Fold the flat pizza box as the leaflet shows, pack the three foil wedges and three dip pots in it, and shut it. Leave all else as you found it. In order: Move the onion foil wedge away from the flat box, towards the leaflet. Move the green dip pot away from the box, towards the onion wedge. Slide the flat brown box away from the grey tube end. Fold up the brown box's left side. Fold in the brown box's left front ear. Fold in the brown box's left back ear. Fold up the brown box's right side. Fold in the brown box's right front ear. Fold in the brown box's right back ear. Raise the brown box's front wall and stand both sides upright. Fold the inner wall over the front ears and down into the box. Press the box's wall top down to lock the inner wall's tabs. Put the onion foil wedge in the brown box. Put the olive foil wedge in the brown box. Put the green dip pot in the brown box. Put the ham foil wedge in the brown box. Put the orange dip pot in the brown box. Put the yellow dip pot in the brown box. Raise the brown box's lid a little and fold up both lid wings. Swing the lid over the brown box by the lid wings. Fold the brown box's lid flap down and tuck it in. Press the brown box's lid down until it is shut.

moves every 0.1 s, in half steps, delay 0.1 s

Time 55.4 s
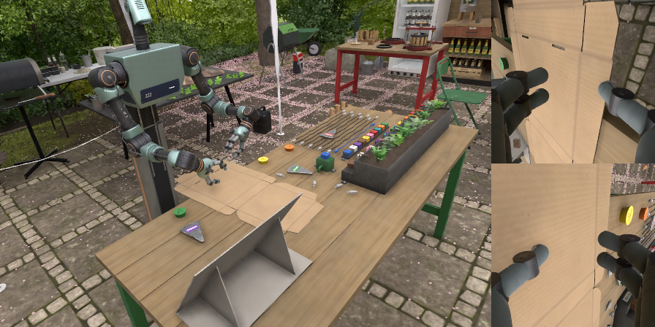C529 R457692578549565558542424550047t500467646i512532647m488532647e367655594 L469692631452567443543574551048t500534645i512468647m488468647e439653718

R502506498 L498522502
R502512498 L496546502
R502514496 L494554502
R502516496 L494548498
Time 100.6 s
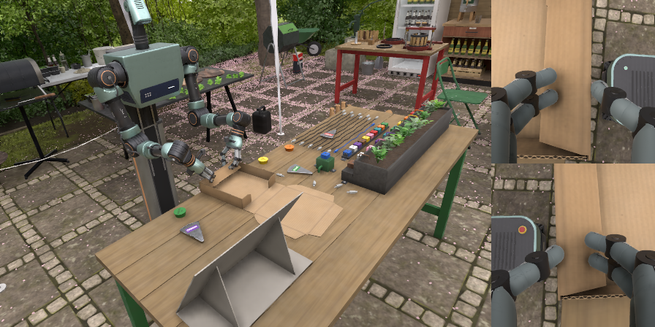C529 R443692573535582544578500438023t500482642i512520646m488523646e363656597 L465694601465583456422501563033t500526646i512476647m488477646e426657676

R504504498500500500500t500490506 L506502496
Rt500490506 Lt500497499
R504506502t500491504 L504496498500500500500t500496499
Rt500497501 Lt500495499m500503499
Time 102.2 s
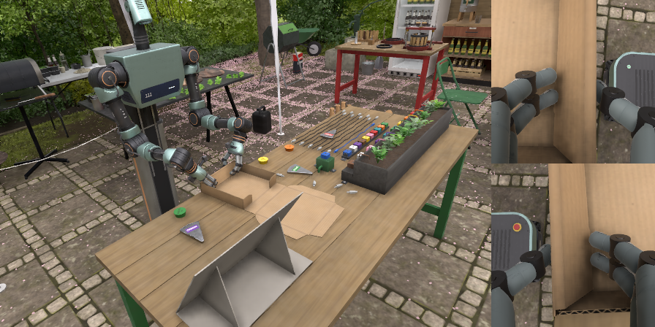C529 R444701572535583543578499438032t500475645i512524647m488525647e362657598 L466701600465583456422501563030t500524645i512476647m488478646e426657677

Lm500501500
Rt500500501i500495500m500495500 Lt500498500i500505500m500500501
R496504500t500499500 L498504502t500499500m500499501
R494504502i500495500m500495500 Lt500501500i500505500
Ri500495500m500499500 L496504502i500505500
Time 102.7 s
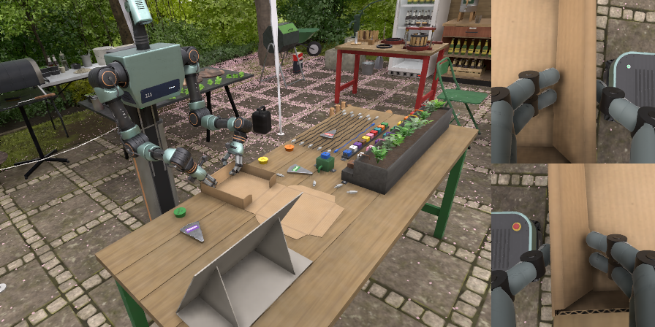C529 R444701572535583543578498438030t500474646i512520647m488523647e362657598 L466701600465583456422501563029t500525646i512480647m488476647e426657678

R492504504i500495500 L494504504i500505500
R490504504i500495500 L492502504i500505500
R490504504i500495500 L492502506t500494498i500504498m500505498
R492504504t500507498i500495498m500493498 Li500504498
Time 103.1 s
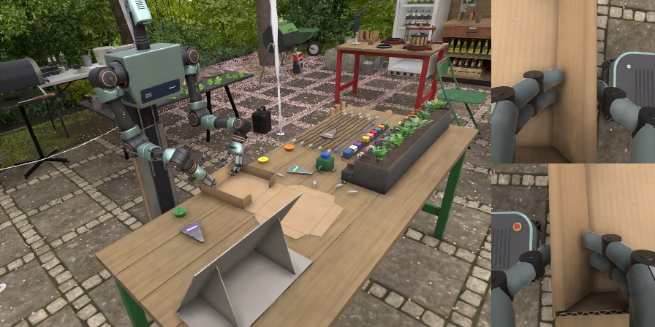C529 R444701573535583543578498438029t500474645i512516647m488524647e362657598 L466702601465583456422501563029t500526646i512483647m488476647e425657678

Rt500518494i500487494m500485495 L496502504m500505499
Rt500528488i500480490m500477491 Lt500494499i500505499
R494502502t500527488i500479490m500479492 L498500502t500493499i500505499m500505500
Rt500525488i500480491m500483494 Lt500493498i500504499m500505499
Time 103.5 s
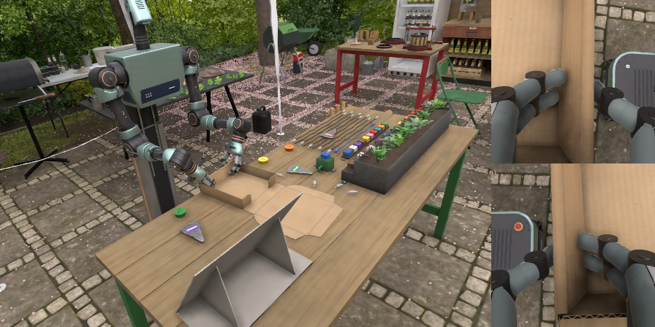C529 R443702574535583543578499438017t500480644i512512645m488517644e361657599 L465702601465583456422501563022t500522645i512486646m488479646e425657678

Ri500480491 Lt500492498i500505499m500506499
Rt500524489 Lt500492497i500506498m500506498
Lt500491497i500507498m500505499
Lt500490497i500508497m500505499
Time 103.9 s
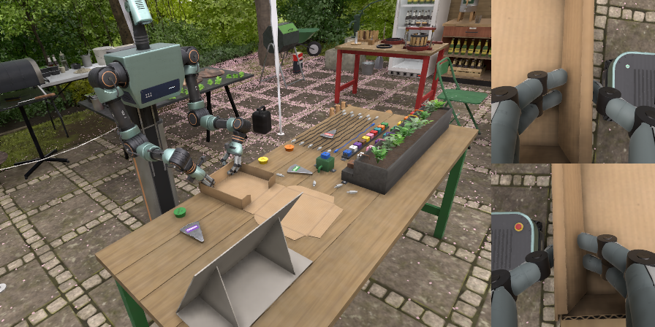C529 R443702574535583543578499438015t500481643i512511645m488516644e361657599 L465702601465583456422500563018t500520644i512487646m488482645e424657678

Lm500506499
Lt500489497i500509497
Lt500488495i500510496m500507498
Lt500487495i500511496m500508498
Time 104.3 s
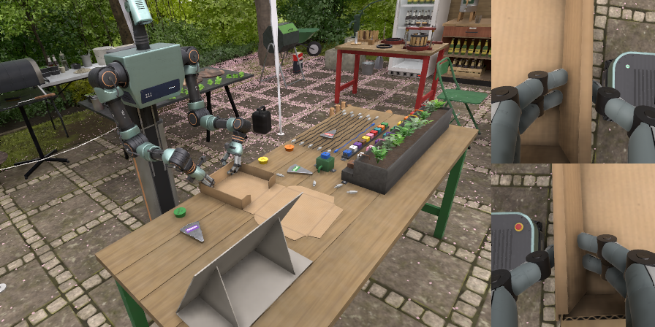C529 R442702574535583543578499438014t500482643i512511645m488515644e361657599 L465702601465583456422501563016t500519645i512488646m488483645e424657678

Lt500486495i500511496m500508498
hold
Lt500485494i500512495m500508497
Rt500524489i500480491m500486495 Lt500484493i500513495m500509497
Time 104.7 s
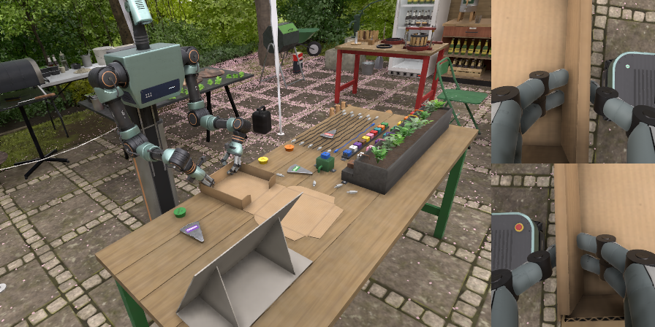C529 R442702574535583543578500437011t500483643i512510645m488513644e361657599 L465702601465583456422500563013t500517644i512489645m488485645e424657678

Lt500484493i500514495m500509497
Lt500484493i500515494m500509497
Rt500523489i500479491m500487496 Lt500483493i500516494m500509497
hold
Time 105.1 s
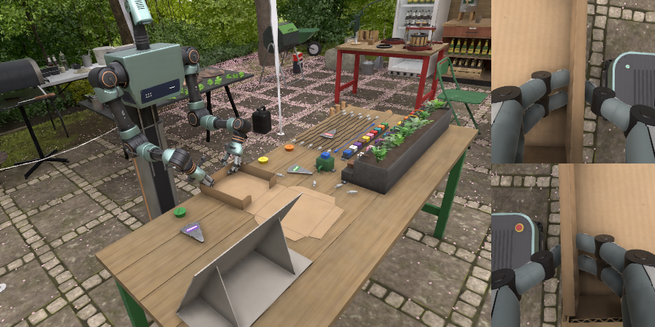C529 R443702574535583543578500437005t500486643i512508644m488510643e361657599 L465702601465583456422500563006t500514643i512491645m488489644e424657678

Ri500478490m500488496 Lt500483492i500517493m500508497
Rt500522488 L498494504t500490496i500511496m500505499
L498486510t500499499i500502499m500501500
L499474512t500502500i500499500m500498500
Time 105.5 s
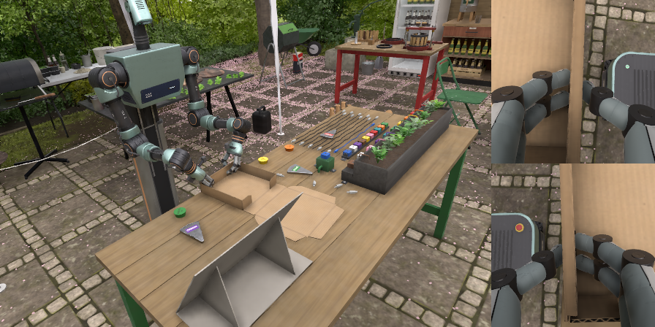C529 R443702574535583544578500437003t500487643i512507645m488508644e361657599 L465702601465583456422500563005t500513644i512491646m488490644e424657678

L498458510t500503500i500497500m500496500
L498444506t500504500i500497499m500495500
Rt500520490i500480491m500491496 L494440504t500507500i500491499m500492500
R500498500t500522488i500478489m500489495 L486450509t500506501i500490500m500492501
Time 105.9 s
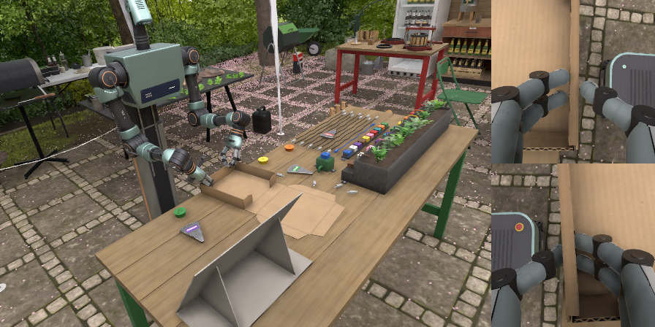C529 R442702573535583543578500437003t500487643i512507645m488508644e361657599 L465692603465583456422501563012t500517644i512488645m488487645e424658679

L479474515t500506501i500491501m500493502
L477496517i500494501m500495502
L486510511i500497501
L496516502m500498501
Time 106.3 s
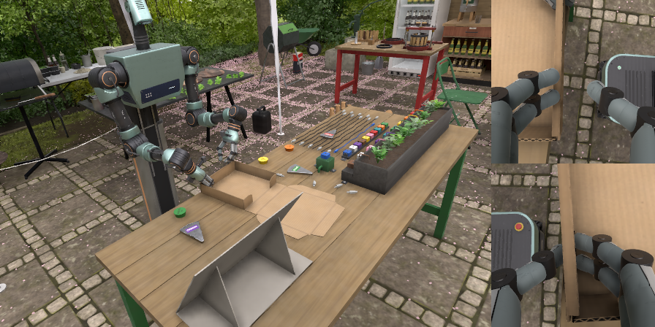C529 R442702573535583543578500437003t500487643i512507645m488508644e361657599 L461688606465583456422501563027t500523645i512478646m488479646e421658680

L500518500t500501501
L500524502m500496501
L498530502504500502500m500495502
L498534504m500492504
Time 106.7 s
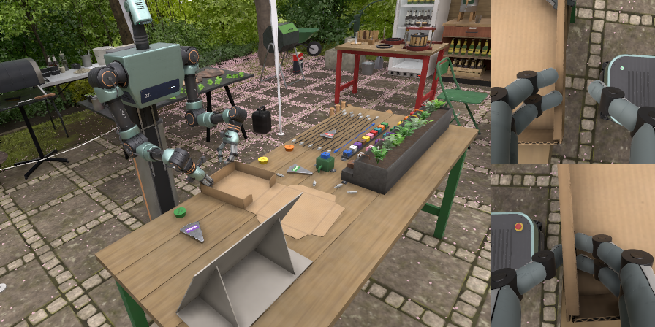C529 R442702573535583543578499437003t500487643i512507645m488508644e361657599 L461689605466582455422503563027t500524646i512477646m488482643e421658680

Lm500490506
Lm500488507
Lm500486508
Lm500484509
Lm500482509
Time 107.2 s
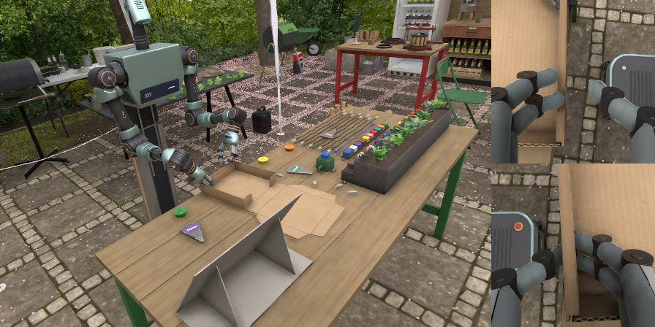C529 R442702573535583543578499438003t500487643i512507645m488508644e361657599 L461689605467583454422503563026t500524646i512477647m488484642e421658680

L496536508m500480509
L496538508m500478509
L496538508m500476509
Lm500474509
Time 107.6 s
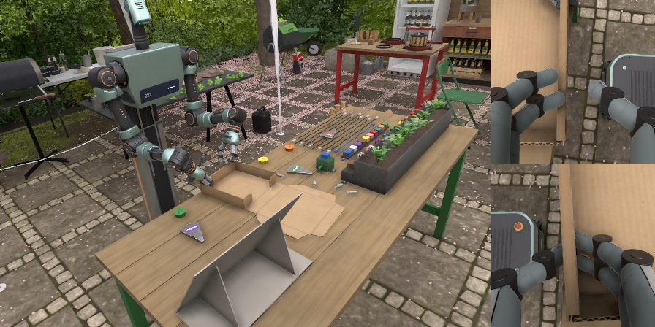C529 R442702573535583543578499438003t500487643i512507645m488509645e361657599 L462689605467583454422504563026t500524646i512477647m488485643e421658680

hold
Lm500473509
R502496500t500514494i500485493m500493497 L496536506m500472508
R502492500t500502499i500497499m500499499 L496526506m500471508
R502488500t500499500i500501500m500501500 L496516506m500471508
R502480500t500498500i500502500m500502500 L498504504m500471507
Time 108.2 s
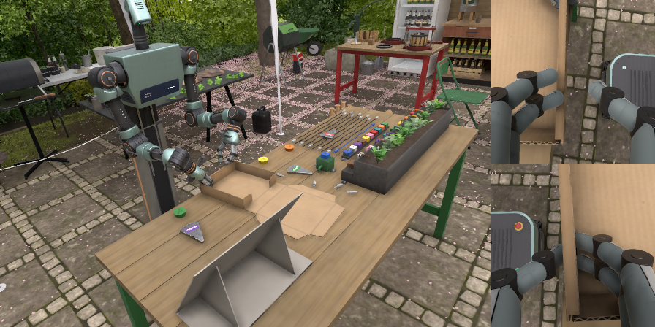C529 R442702574535583543578499438005t500487643i512508646m488509645e361657599 L461689605467583455422503563027t500524646i512477647m488483644e421658680

R502466500t500497500i500503500m500503500 L502492504502502502500m500472505
R500444500t500493500i500508499m500508500 L508476510500508496500
R498430492498496498500t500481501i500520500m500518501 L519462523497516486500m500502499
R495436472490486498500t500475501i500526500m500525501 L532464547497526472500m500517497
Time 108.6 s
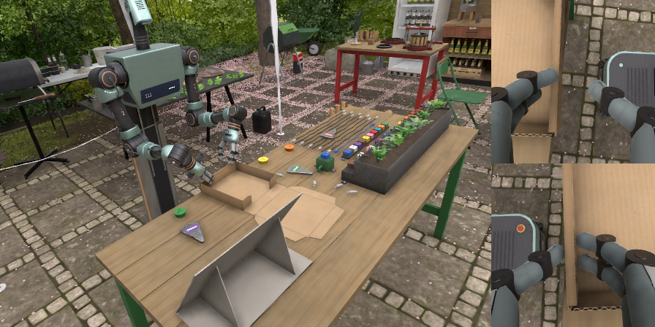C529 R443694573535583543578500437012t500483644i512512646m488513645e362657599 L462686607466584457424503565040t500524646i512477647m488457651e422658680

R491452442480474497500t500471502i500530501m500529502 L543472560494536462500m500520496
R492474408470460495500t500472501i500529500m500530501 L547478564494540458500
R491494386464452498500t500482500 L547480562496538460500m500507498
R491500376462446498500t500491499 L547480562498540460500
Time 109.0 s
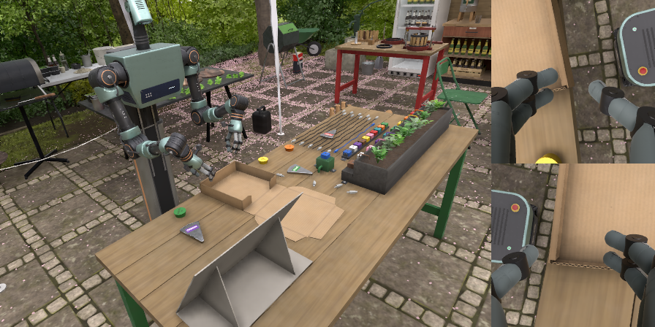C529 R441684561530588537588490454073t500452646i512543647m488543647e365654588 L471680618479589460445523580031t500524646i512477647m488474647e428659689

R489500378464444500500t500498500 L547480560500540462500
R489500374464442502500i500502500 L547480564504542462500
R489500378466442503500 L545480564506542462500
R489500376468440507500 L547478562506542462500
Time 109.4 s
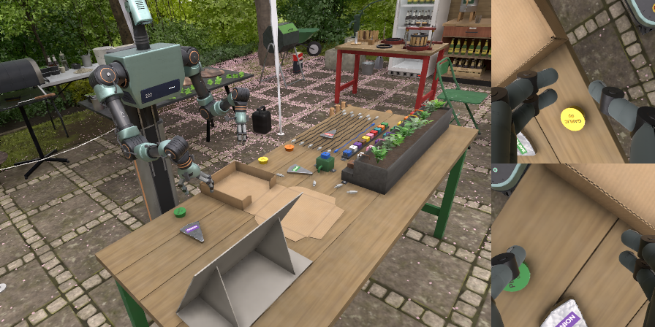C529 R438684533517596522599483498094t500444645i512554647m488555647e370647571 L483676632494593464481534592030t500524646i512477647m488477647e438656706

R489500374470438509500 L549478564508542464500
R491500374470438511500 L549480564510542464500
R491500396474448511500 L538482552509536468500
R494500448486472505500 L517490527503518484500
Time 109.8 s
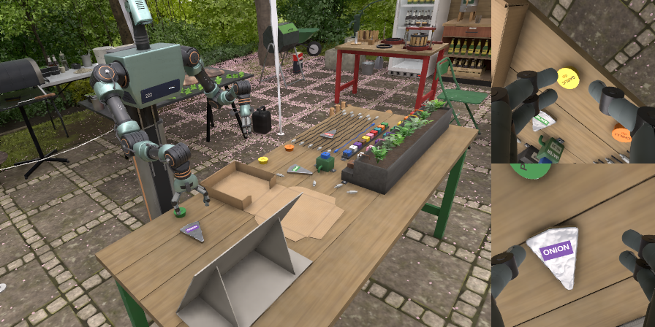C529 R436685505503600505589495545094t500444646i512555647m488555647e377635557 L494671645510595469521528594030t500524646i512477647m488477647e450646726

hold
hold
hold
R500498502500500500500
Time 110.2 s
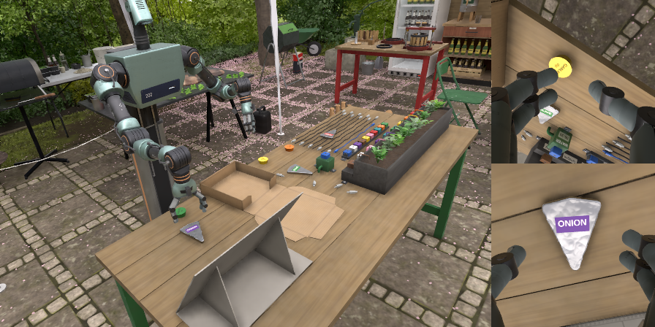C529 R435685498501600500583500556094t500444646i512555647m488555647e379632555 L497670649514594469530525592030t500524646i512477647m488477647e453640733

R500500502t500504500i500498500m500499500 L500500502
R500514502t500506500i500495500m500496500
R500532500500498500500
R498546498500498502500i500495500m500496500
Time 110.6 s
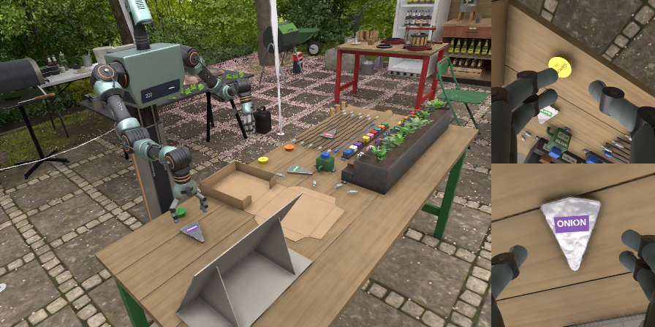C529 R435686498501600500583500556090t500446646i512554647m488554647e379632555 L497670649514594469530525592030t500524646i512477647m488477647e453640733

R500554498i500495500m500496500
R500552500t500501500i500495500m500496500
R498544502t500502500i500495500m500496500
R498532502t500503500i500495500m500496500
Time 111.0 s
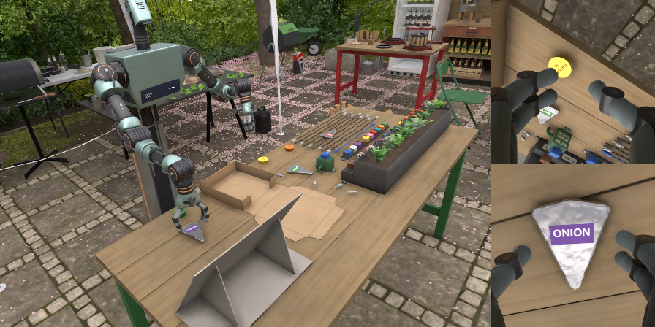C529 R435698497499600500582500557082t500449646i512548647m488549647e381631555 L497670649514594469530525592030t500524646i512477647m488477647e453640733

R498520502t500503500i500495500m500496500
R498512500t500503500i500495500m500496500
R498506500t500503500i500495500m500496500
Rt500503500i500495500m500495500
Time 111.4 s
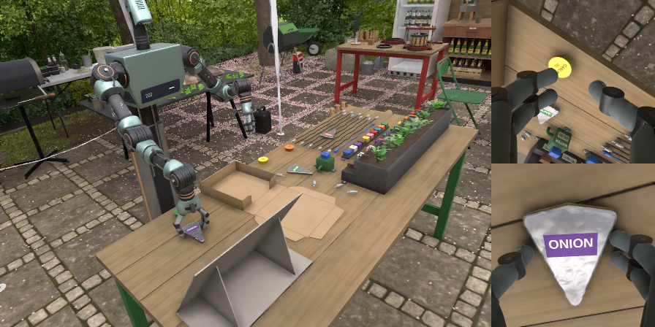C529 R435703497500600500582500557074t500452646i512542647m488545647e382630555 L497670649514594469530525592030t500524646i512477647m488477647e453640733

Rt500503500i500495500m500495500
R496498502t500503500i500495500m500495500
Rt500499500i500499500m500495500
Rm500495500
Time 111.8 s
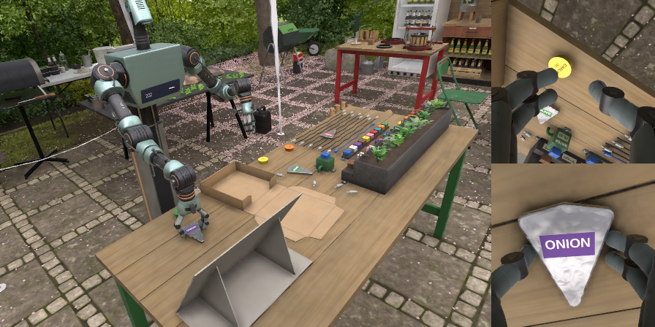C529 R435704497500600500582500557067t500455646i512538647m488540647e382630555 L497670649514594469530525592030t500524646i512477647m488477647e453640733

Ri500501500m500495500
Rm500495500
Rm500495500
Rm500495500
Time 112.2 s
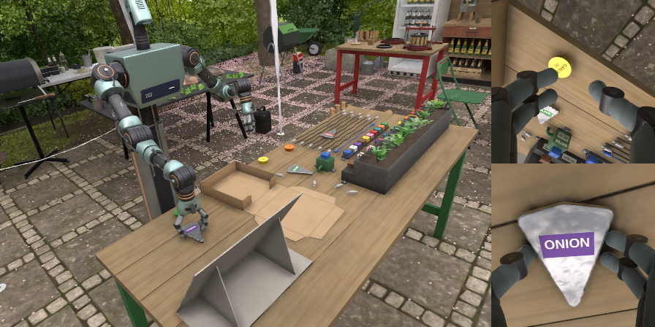C529 R435704497500600500582500557066t500454646i512539647m488535647e382630555 L497670649514594469530525592030t500524646i512477647m488477647e453640733

Rm500494500
Rm500494500
Rt500501500i500499500m500499500
Rt500506500i500496500m500498499
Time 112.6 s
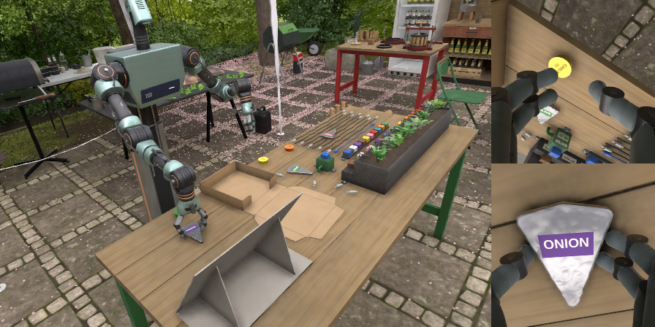C529 R435704497500600500582500557064t500453646i512539647m488530647e382630555 L497670649514594469530525592030t500524646i512477647m488477647e453640733

Rt500510499i500494499m500496498
Rt500510499i500493499m500494498
R498474502t500510499i500492499m500491498
R498436502
R492416500500498500500m500491498
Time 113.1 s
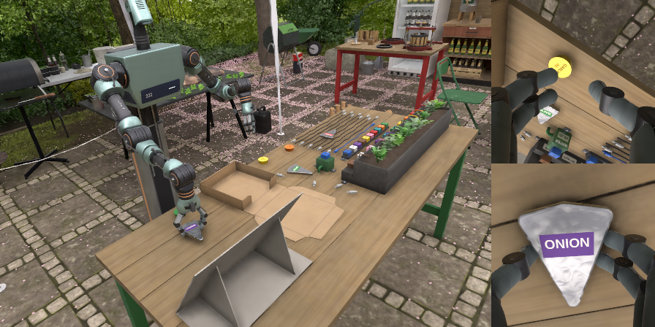C529 R435700497500600500582500557059t500456645i512536646m488529646e381630555 L497670648514594469530525592030t500524646i512477647m488477647e453641733

R484416503
R458438508500492500500
R422466511500484500500
R393490515502480500500
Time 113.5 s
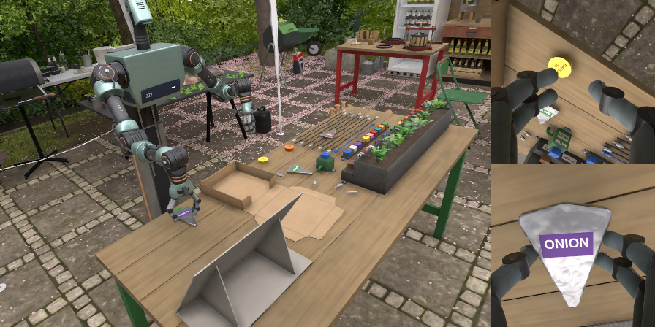C529 R429685498500600499580501560059t500456645i512536646m488529646e376634555 L497670649514594469530525592030t500524646i512477647m488477647e453640733

R377498515502478500500
R373502518502476500500
R377502517500476500500
R373502518500476500500
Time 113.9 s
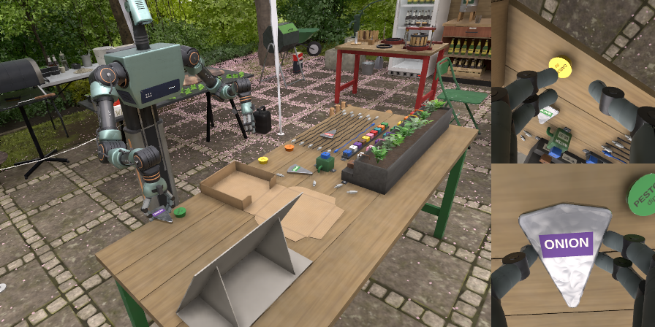C529 R403685502500600500568500573059t500456645i512536646m488529646e351644556 L497670648514594469530525592030t500524646i512477647m488477647e453640733

R377502517502476500500
R383502517502478502500
R391502517500480500500
R409500514500482500500
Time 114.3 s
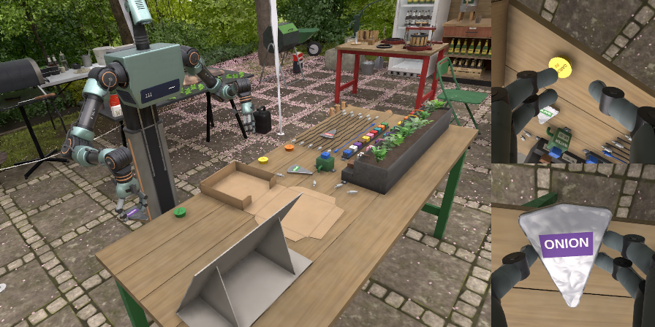C529 R377686506500600500554500584058t500456645i512536646m488529646e317637554 L497670648514594469530525592030t500524646i512477647m488477647e453641733

R448498508502490500500
R486498503
R500498502
hold
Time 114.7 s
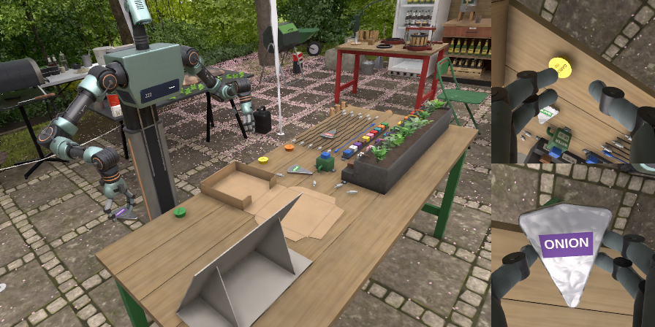C529 R367686508500600500549500587058t500456645i512536646m488529646e301623551 L497670649514594469530525592030t500524646i512477647m488477647e453641733

hold
B501505500
B503514501
B506523501
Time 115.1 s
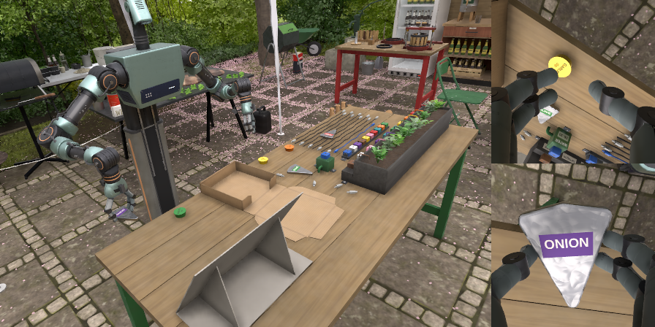C529 R368686509500600501549499587058t500456645i512536646m488529646e301623551 L497670649515594470530525592030t500524646i512477647m488477647e453641733

B508532502
B510540503
B512547503
B514553503
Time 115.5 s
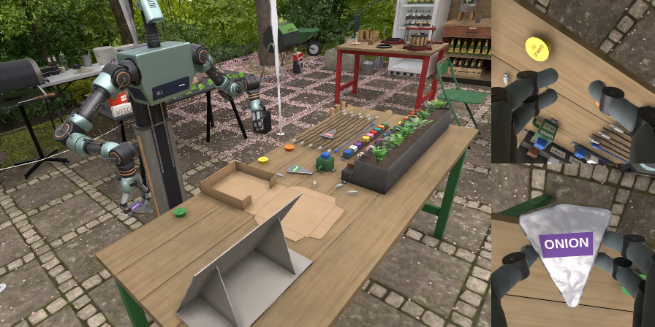C529 R382686518500600501548500588058t500456645i512536646m488529646e313624559 L511670659515594470529525592030t500524646i512477647m488477647e464640742

B515558503
B515562504
B515563504
R498496502 B516566505
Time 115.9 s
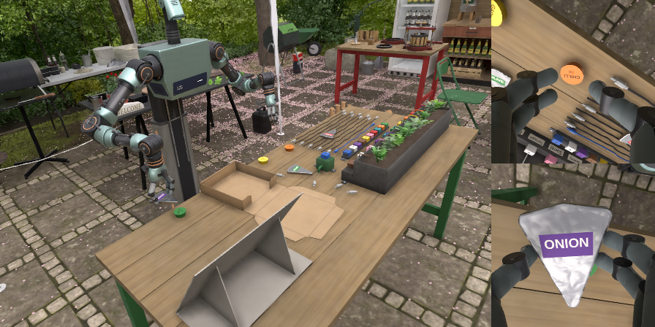C529 R405686534500600501547500588058t500456645i512536646m488529646e335623573 L532670676515594470528525593030t500524646i512477647m488477647e484641758

B517568504
B517567504
L502500504500500500500 B516562504
B515559504
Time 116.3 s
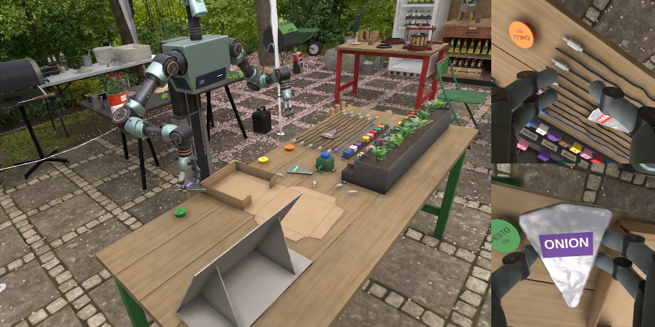C529 R432686552500600500546500589058t500456645i512536646m488529646e360623591 L557670697515594470527525593030t500524646i512477647m488477647e507641777

B514556503
B512549503
B511543503
B509535503
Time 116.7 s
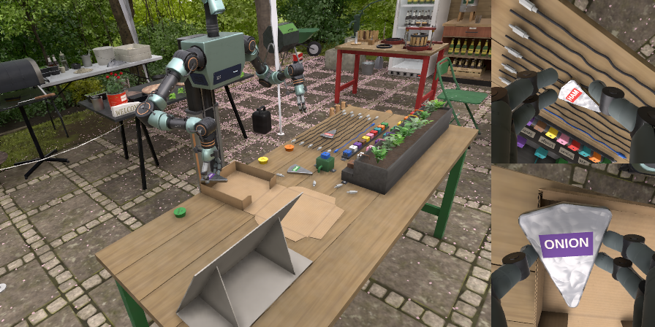C529 R452686567500600500545500589058t500456645i512536646m488529646e381623605 L576670713516594470526525593030t500524646i512477647m488477647e526641793

B507528502
B505519501
B502510500
hold
